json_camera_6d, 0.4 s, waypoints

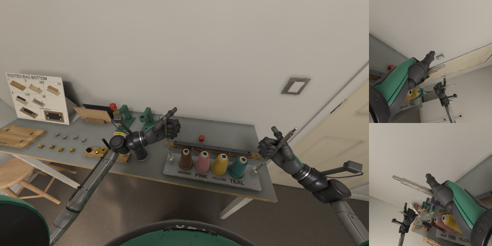R 259 78 429, -97 -24 -3, 14 -65 75, 0, tips 65 96 79, 22 47 69, 5 47 65, -12 45 61, -29 43 54. L -7 22 433, 94 8 -34, -33 57 -76, 0, tips 64 -96 79, 22 -46 67, 5 -47 65, -12 -45 60, -29 -43 55. Base. Head 4 44. Camera 595, 0 -71 -71
{"right": {"position": [0.259, 0.078, 0.429], "rotation": [0.196, -0.724, -0.661, 0.139, -0.647, 0.750], "gripper": 0.000, "thumb": [0.065, 0.096, 0.079], "index": [0.022, 0.047, 0.069], "middle": [0.005, 0.047, 0.065], "ring": [-0.012, 0.045, 0.061], "little": [-0.029, 0.043, 0.054]}, "left": {"position": [-0.007, 0.022, 0.433], "rotation": [-0.131, -0.821, -0.556, -0.328, 0.565, -0.757], "gripper": 0.000, "thumb": [0.064, -0.096, 0.079], "index": [0.022, -0.046, 0.067], "middle": [0.005, -0.047, 0.065], "ring": [-0.012, -0.045, 0.060], "little": [-0.029, -0.043, 0.055]}, "base": [0.000, 0.000, 0.000], "head": [0.069, 0.768]}

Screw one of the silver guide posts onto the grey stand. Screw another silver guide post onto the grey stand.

{"right": {"position": [0.259, 0.084, 0.434], "rotation": [0.194, -0.725, -0.660, 0.140, -0.646, 0.750], "gripper": 0.000, "thumb": [0.064, 0.096, 0.079], "index": [0.023, 0.048, 0.066], "middle": [0.005, 0.049, 0.063], "ring": [-0.012, 0.046, 0.059], "little": [-0.029, 0.044, 0.054]}, "left": {"position": [-0.007, 0.022, 0.434], "rotation": [-0.128, -0.821, -0.556, -0.329, 0.564, -0.757], "gripper": 0.000, "thumb": [0.064, -0.096, 0.079], "index": [0.023, -0.047, 0.065], "middle": [0.005, -0.048, 0.062], "ring": [-0.012, -0.046, 0.059], "little": [-0.029, -0.044, 0.054]}, "base": [0.000, 0.000, 0.000], "head": [0.069, 0.767]}
